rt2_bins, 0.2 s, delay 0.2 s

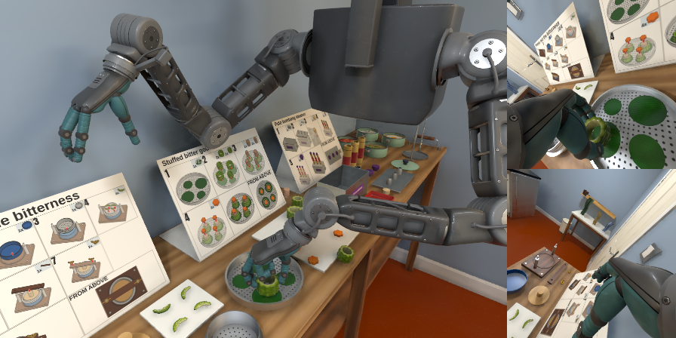R 621 -265 1224, 0 0 -100, 100 0 0, 96, tips 15 -12 123, 21 106 124, 4 106 125, -13 107 122. L 421 -26 898, 0 1 -100, -68 73 0, 47, tips 15 -15 124, 23 -77 125, 6 -77 125, -10 -43 56. Camera 888 315 1427, -71 -58 -40, -63 77 0

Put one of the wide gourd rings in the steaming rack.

0 128 128 128 128 128 128 0 128 128 128 128 128 128 128 128 128 128 128 128 128 127 119 127 129 129 170 128 128 128 128 128 128 128 128 128 128 128 128
